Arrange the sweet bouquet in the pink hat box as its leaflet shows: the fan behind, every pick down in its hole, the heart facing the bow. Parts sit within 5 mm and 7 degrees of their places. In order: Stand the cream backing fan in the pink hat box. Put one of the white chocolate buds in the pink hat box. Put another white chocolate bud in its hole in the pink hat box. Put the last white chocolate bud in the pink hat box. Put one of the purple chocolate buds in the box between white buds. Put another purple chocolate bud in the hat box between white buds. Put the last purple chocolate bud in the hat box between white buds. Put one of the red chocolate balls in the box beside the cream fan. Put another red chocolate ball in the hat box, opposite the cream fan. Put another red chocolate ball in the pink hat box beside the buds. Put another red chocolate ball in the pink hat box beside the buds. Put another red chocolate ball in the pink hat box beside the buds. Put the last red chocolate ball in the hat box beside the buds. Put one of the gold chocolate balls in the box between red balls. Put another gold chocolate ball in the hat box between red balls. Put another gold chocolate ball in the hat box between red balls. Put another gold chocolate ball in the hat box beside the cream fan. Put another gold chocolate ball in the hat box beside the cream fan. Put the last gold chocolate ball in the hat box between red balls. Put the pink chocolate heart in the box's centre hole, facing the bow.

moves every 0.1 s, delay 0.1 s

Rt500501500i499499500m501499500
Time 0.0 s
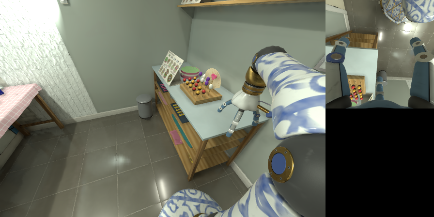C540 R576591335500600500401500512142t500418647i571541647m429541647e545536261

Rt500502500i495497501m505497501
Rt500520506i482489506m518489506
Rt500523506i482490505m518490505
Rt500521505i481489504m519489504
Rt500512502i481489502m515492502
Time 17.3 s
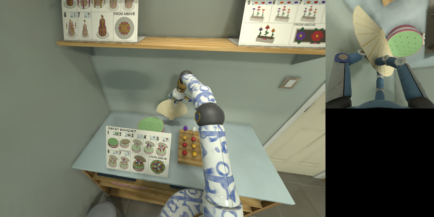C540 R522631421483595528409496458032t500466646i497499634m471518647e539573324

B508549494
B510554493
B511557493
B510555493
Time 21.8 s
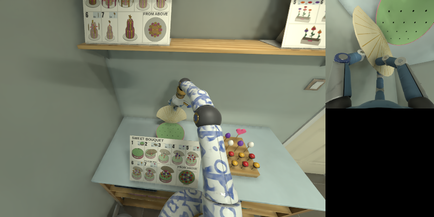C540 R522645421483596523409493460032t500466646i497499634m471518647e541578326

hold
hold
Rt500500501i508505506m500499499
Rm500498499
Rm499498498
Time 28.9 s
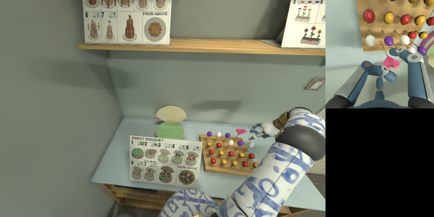C540 R646654361480595523419470550048t500528602i530517647m470517646e597574297

R509515496
R503509499
hold
hold
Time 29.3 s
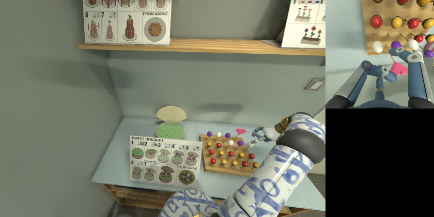C540 R649658360480595523419471551048t500528602i530517647m470517646e599577297

R500499500
R500500500
R501506500
R503512499
R504517499
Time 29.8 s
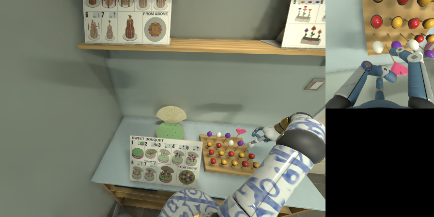C540 R649660360480595523419471551048t500528602i530517647m470517646e600578297

R504519499
R502520500
R501518500
R500514500
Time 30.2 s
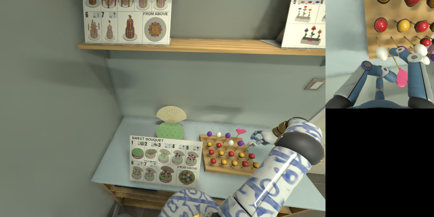C540 R650668359480595523419471551048t500528602i530517647m470517646e602582298

R500510500
R500505500
hold
hold
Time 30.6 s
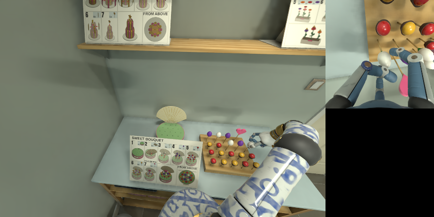C540 R650671359480595523419471551048t500528602i530517647m470517646e603583298

hold
Ri495497500m505498501
Ri496498501m504498501
Ri496498501m504498501
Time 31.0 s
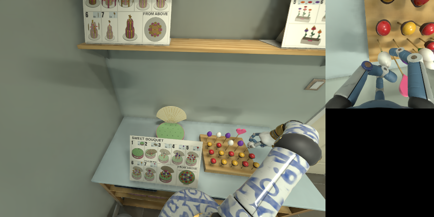C540 R650671359480595523419471551044t500528602i527515647m473516647e602583298

Ri496498501m504498501
Ri496498501m504498501
Ri496498501m504498501
Ri496498501m504498501
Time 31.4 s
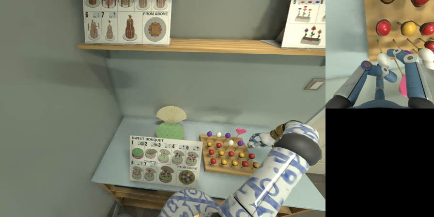C540 R650671359480595523419471551039t500528602i524513649m477514649e602583298

Ri496498501m504498501
Ri496498501m504498501
Ri496498501m505497501
Ri494497499m506497499
hold
Ri494498499
R499502500
